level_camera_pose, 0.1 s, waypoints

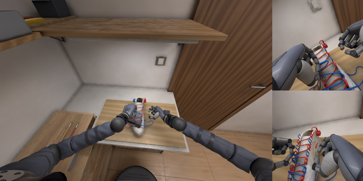R 88 583 353, -80 58 13, 18 3 98, 5, tips 17 32 107, 18 62 108, 6 43 74, -10 40 67, -21 39 60. L -2 575 360, 31 89 33, -18 40 -90, 0, tips 18 -38 106, 19 -52 107, 7 -44 67, -10 -42 60, -21 -40 54. Base. Camera 1560, 0 70 71, 100 0 0
R522646338420558513518503598005t500500500i500500500m500500500r500500500l500500500 L499644340531589533482540410000t500500500i500500500m500500500r500500500l500500500 B500500500

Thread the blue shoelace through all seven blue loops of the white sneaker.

L509644340532588535484541410000t500497499i500502499
